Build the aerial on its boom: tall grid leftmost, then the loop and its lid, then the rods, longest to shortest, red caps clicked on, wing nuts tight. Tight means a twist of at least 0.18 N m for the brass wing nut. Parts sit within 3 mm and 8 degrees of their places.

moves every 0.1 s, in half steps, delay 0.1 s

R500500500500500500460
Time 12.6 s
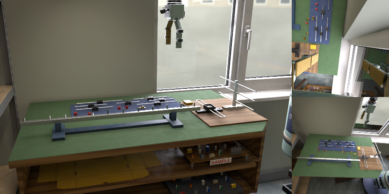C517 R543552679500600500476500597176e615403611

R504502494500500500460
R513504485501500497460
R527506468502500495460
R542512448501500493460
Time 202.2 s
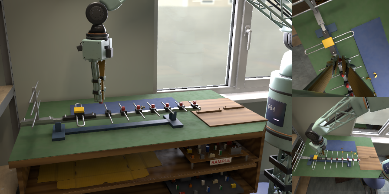C517 R454588538498600501526500597013e549436553

R513502490
R505504496
R502504499
R500504500
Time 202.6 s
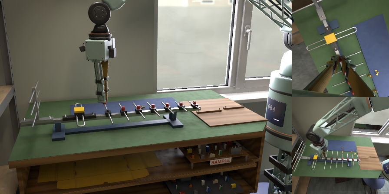C517 R457588536500600500525500597013e551434552

R498504501
hold
hold
hold
R510506498
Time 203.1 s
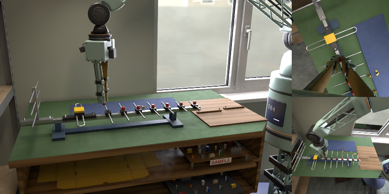C517 R456589536500600500525500597013e550435552

R518514496
R518522496
R513526499
R508530498
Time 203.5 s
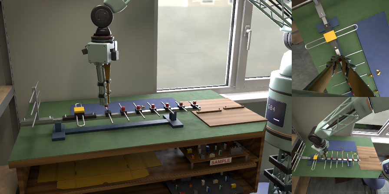C517 R459591535500600500525500597013e551434551

R504530498
R500524500
R500518500
hold
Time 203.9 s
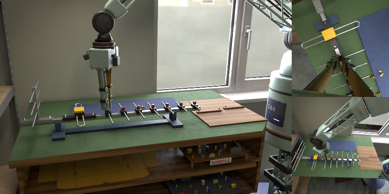C517 R460596535500600500525500597013e549436551

hold
R500510500
R500504500
R500500500
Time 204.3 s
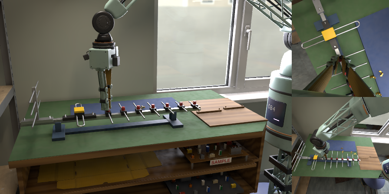C517 R460596535500600500525500597013e549436551

R500496500
hold
hold
R500496500500500500510
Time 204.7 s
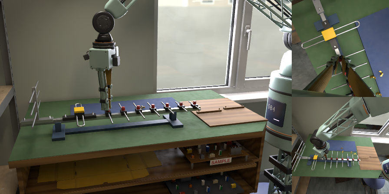C517 R460596535500600500525500597013e549436551

hold
hold
hold
R503494501
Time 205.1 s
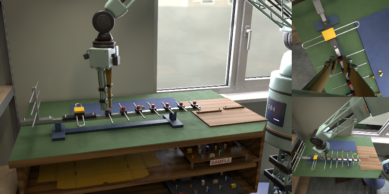C517 R460596535500600500525500597024e550436551

R503480503
R507470506500502500500
R513472514500506500500
R522478525500518500500
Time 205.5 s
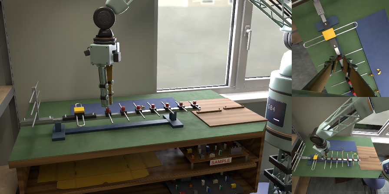C517 R461592536500600500526500597024e551433551

R535486539499536498500
R549498554499550498500
R564508572499560498500
R576512579499566498500
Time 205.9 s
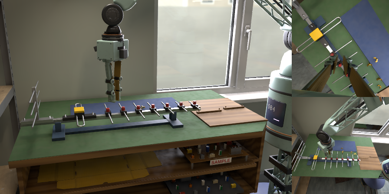C517 R468589544499600500547500588024e556426556

R579512585501570497500
R577512581501568497500
R574512580501566497500
R566512571503562497500
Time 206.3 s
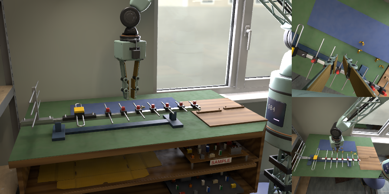C517 R486592563499600499587502549024e562418566

R550508556503554497500
R536508541503542497500
R527506529503530497500
R522508525501520497500
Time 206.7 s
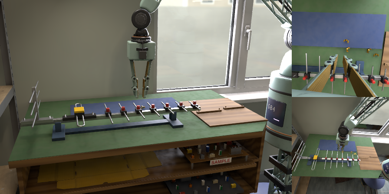C517 R496594574499600499599501515024e566414574

R525512526501512497500
R525524526501508497500
R521540521502510499500
R512544516502510499500
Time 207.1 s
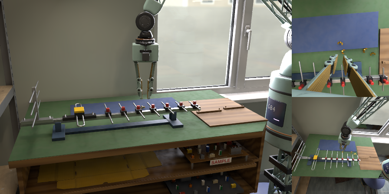C517 R501598579500600499600500505024e566414577

R509532511502508499500
R506518504500504500500
R503508501500502500500
hold
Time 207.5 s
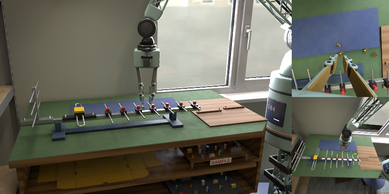C517 R503604581500600500600500500024e562418579

hold
R500500500
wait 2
R500508500500500500497
R500518500
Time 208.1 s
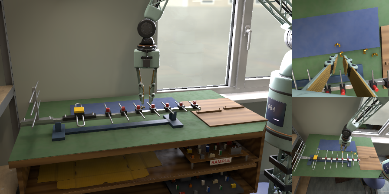C517 R503605581500600500600500500024e562418579

R500532500500498500500
R500540500
R500540500
R500534500
